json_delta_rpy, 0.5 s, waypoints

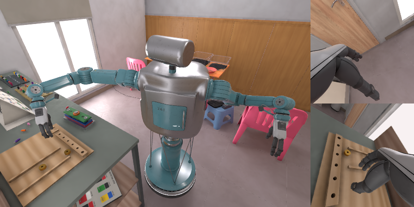R 444 -579 101, -1 0 -100, 77 64 0, 49, tips 15 15 124, 24 80 125, 7 78 125. L 145 540 49, 0 0 -100, -100 0 0, 96, tips 15 12 123, 21 -106 124, 4 -106 125. Base. Camera 837 151 676, -79 -27 -56, -31 95 -1

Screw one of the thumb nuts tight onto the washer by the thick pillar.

{"right": {"position": {"x": 142.3, "y": 68.4, "z": -43.0}, "rotation": {"roll": 0.1, "pitch": -0.2, "yaw": 3.0}, "grip": 0.45, "thumb": {"thumb_x": 0.0, "thumb_y": 2.5, "thumb_z": 0.0}, "index": {"index_x": 0.0, "index_y": -4.2, "index_z": 0.0}, "middle": {"middle_x": 0.0, "middle_y": -2.5, "middle_z": 0.0}}, "left": {"position": {"x": -0.1, "y": 0.1, "z": 0.3}}, "base": {"forward": -0.1, "left": -0.2, "turn_left": 0.0}}
